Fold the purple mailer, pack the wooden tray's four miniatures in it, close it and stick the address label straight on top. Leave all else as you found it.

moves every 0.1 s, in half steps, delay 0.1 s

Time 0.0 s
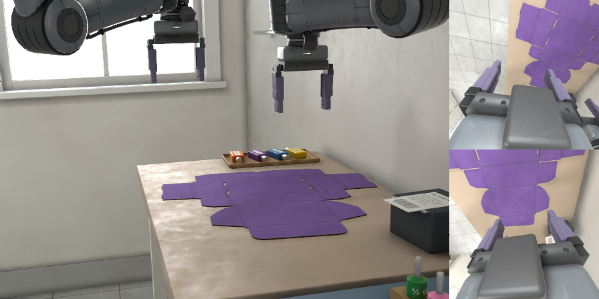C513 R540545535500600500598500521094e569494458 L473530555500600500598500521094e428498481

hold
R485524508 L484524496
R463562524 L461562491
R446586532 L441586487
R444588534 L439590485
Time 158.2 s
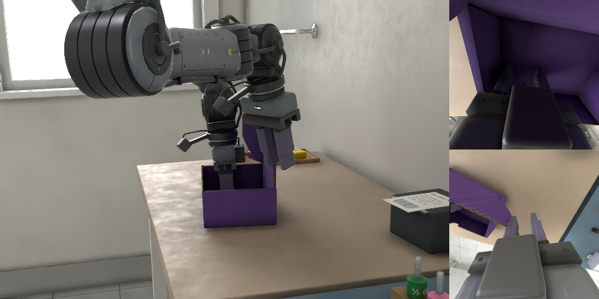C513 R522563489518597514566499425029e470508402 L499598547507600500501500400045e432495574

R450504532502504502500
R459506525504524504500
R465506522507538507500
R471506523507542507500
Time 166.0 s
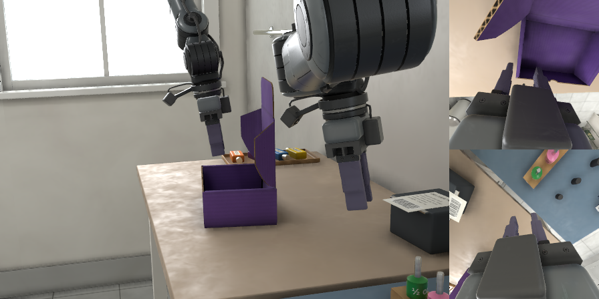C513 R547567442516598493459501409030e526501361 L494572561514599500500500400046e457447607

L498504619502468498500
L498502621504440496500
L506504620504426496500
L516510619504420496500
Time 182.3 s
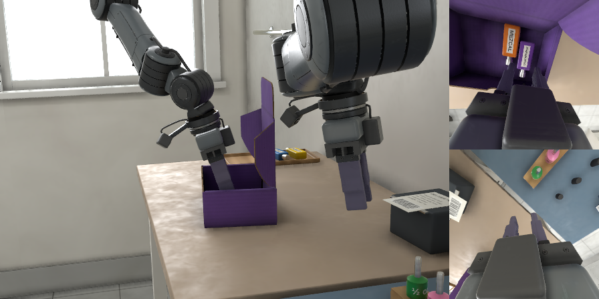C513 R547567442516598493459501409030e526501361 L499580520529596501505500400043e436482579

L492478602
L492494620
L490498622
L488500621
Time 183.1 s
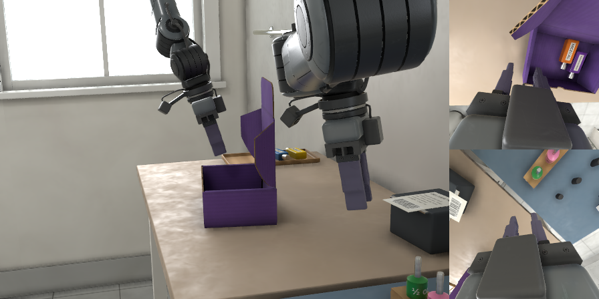C513 R547567442516598493459501409030e526501361 L495573567529596501505500400044e452444606

L532500619500434502500
L540500620498422502500
L542500620498418502500
L545502616500418502500
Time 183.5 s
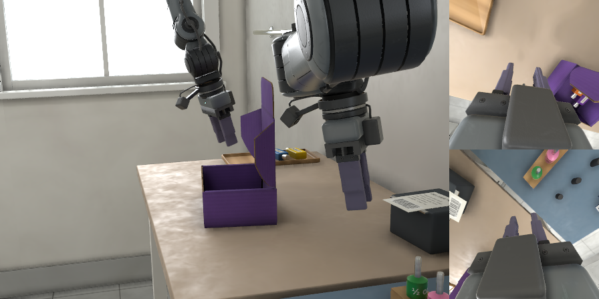C513 R547567442516598493459501409030e526501361 L501573594526596513547499412044e456437608

L550506609500420500500
L561514600498422500500
L572520593498422502500
L578524588500422502500e540626470
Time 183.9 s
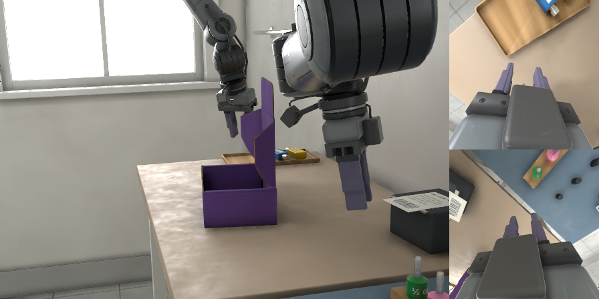C513 R547567442516598493459501409030e526501361 L513574619514596524589498455044e456447606

L579524582500426502500
L574522575498432502500
L567522566498436502500
L556524555500446502500
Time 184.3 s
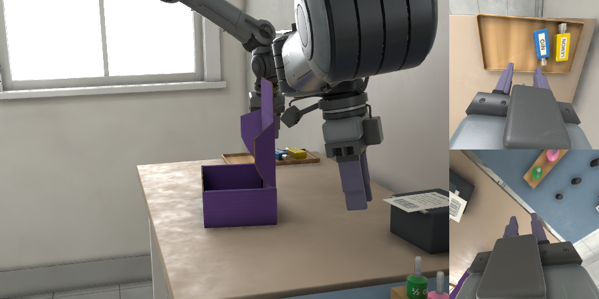C513 R547567442516598493459501409030e526501361 L530579637498597526599499511044e470473599

L542532539500460500500
L525528525502478500500
L509514511502492502500
hold
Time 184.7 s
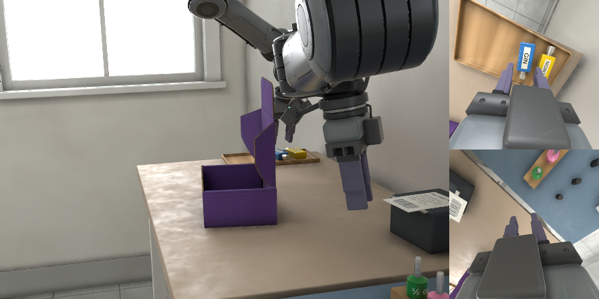C513 R547567442517598493459501409030e526501361 L540585646490597523591500541044e492481593

hold
hold
hold
L500518502
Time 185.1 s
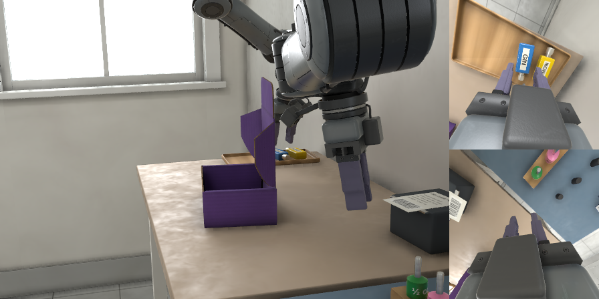C513 R547567442516598493459501409030e526501361 L540585647489597523591500542044e493481592

L498538502
L500544498
L500538500502502498466
L500524502
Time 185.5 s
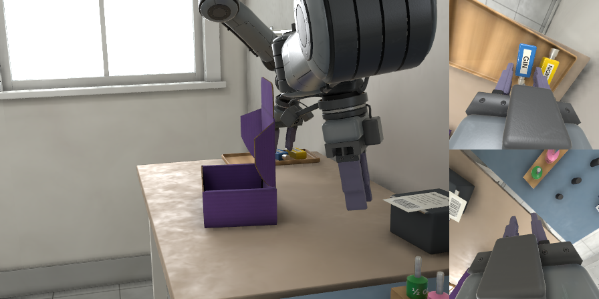C513 R547567442516598493459501409030e526501361 L539592647489597523591501542044e498483589

L498512500500500500500
hold
L502500500
hold
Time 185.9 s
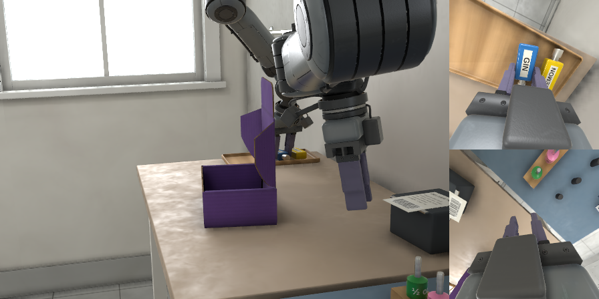C513 R547567442516598493459501409030e526501361 L539595647490597524591500541036e501484588

hold
L500500500
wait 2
L500482500
L498462500
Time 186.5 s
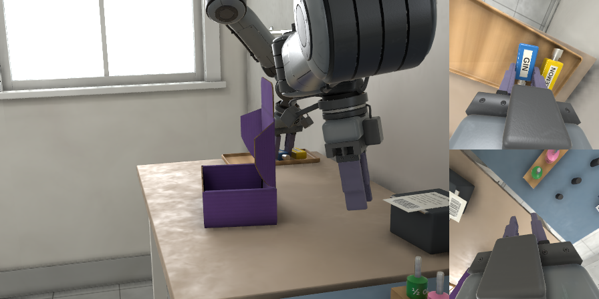C513 R547567442516598493459501409030e526501361 L540595647490597523591500541035e501484587

L491440493500504500500
L482428480500510500500
L462444459500522500500e397466536
L443472435500536500500e390458531
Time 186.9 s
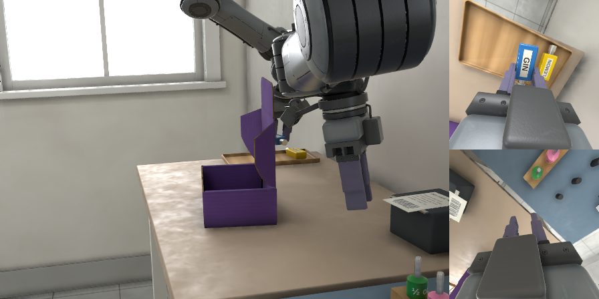C513 R547567442516598493459501409030e526501361 L537581644492596525593499536035e486481594

L429490415500544500500e390446525
L426492407500546500500e404430525
L426490407500546500500
L426490407500546500500
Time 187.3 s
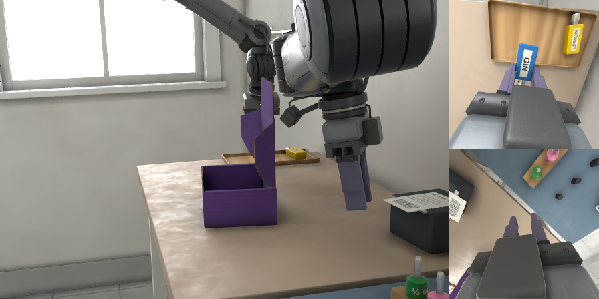C513 R547567442516598493459501409030e526501361 L521578625500596528600499503035e463469600

L427490405498548500500
L427490405498548500500
L428490407500546498500
L428490409500546498500
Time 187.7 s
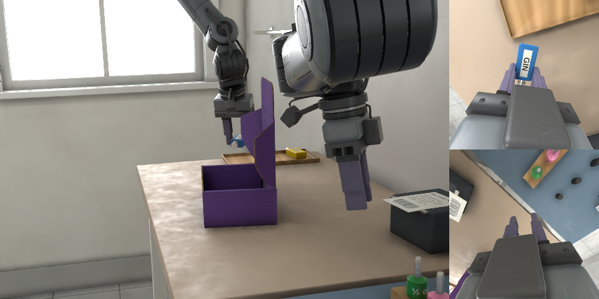C513 R547567442516598493459501409030e526501361 L505576604510596526594499467035e454450605

L426490407500546500500
L426490409502546500500
L426490407502546498500
L428488409500546498500
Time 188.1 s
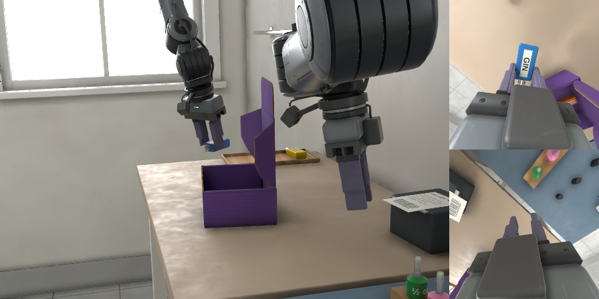C513 R547567442516598493459501409030e526501361 L488574584518596521577500436035e454441607

L438490410500546498500
L455492416502546498500
L502494428502548498500
L563500443502548498500
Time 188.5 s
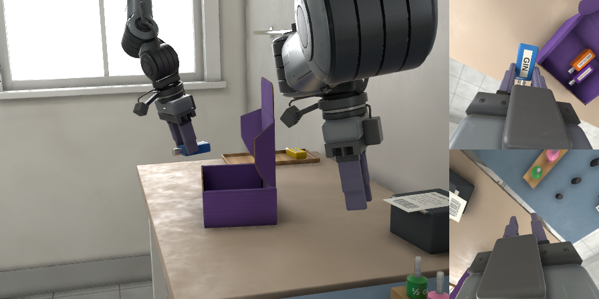C513 R547567442516598493459501409030e526501361 L476572564524596514550500413035e447445604

L606504454500548498500
L616504457500548500500
L599506463500542500500
L572514472500530500500
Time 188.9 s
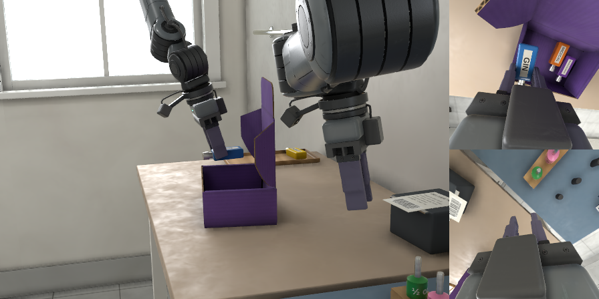C513 R547567442516598493459501409030e526501361 L498572553529596505516500401035e446453602

L540516485500518500500
L515508496
L502500500
hold
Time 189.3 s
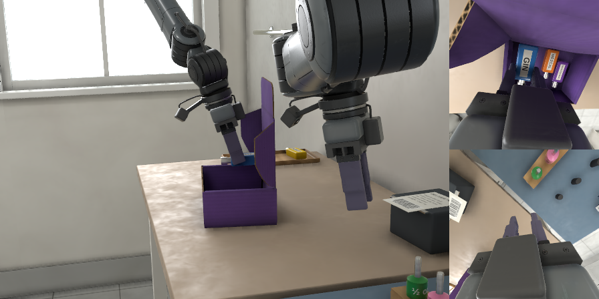C513 R547567442516598493459501409030e526501361 L506575550529596501504500400035e447460599

hold
L500520500
L500552500
L500572500
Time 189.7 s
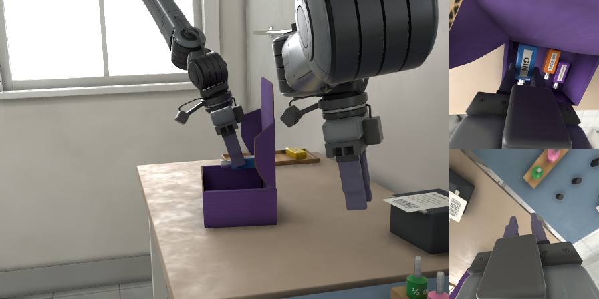C513 R547567442516598493459501409030e526501361 L506578551529596501504500400035e447461599

L500572500
L500560502
L500544502500500500510
L500526500500500500506
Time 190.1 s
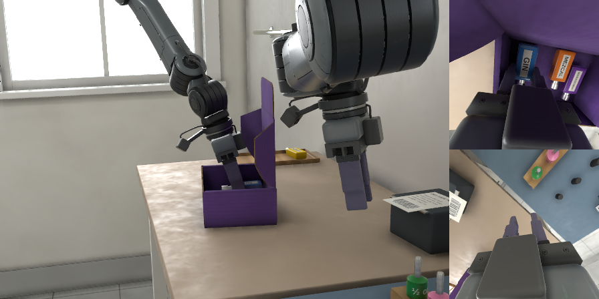C513 R547567442516598493459501409030e526501361 L506593551529596501504500400035e445473592

L498512500
L500504500
hold
L500500500
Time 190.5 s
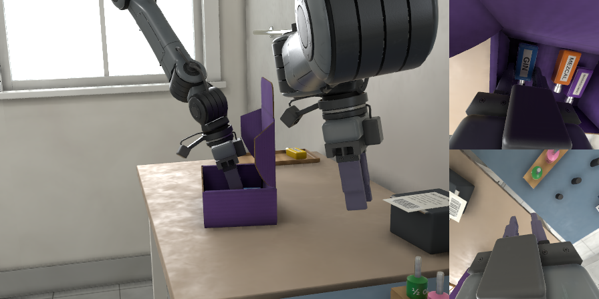C513 R547567442516598493459501409030e526501361 L506596551529596501504500400041e444476590

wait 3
L500454500
L500410502500500500505
L494400513
L487410523
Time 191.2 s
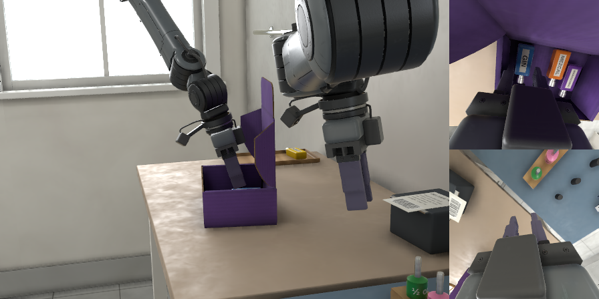C513 R547567442516598493459501409030e526501361 L506586551529596501504500400041e445468595

L473442555
L462478588500498500500
L462494604500494500500
L473498608500488500500
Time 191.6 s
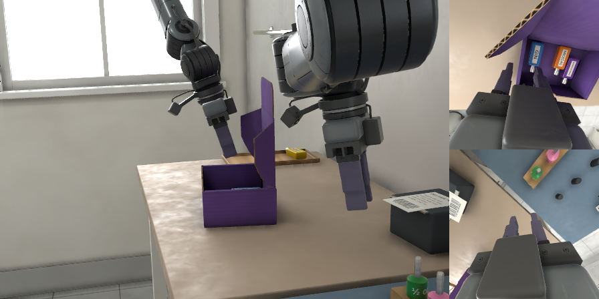C513 R547567442516598493459501409030e526501361 L500573562529596501505500400046e450448604

L507500610500466500500
L538500609500442502500
L556500607498432502500
L562502606498430500500
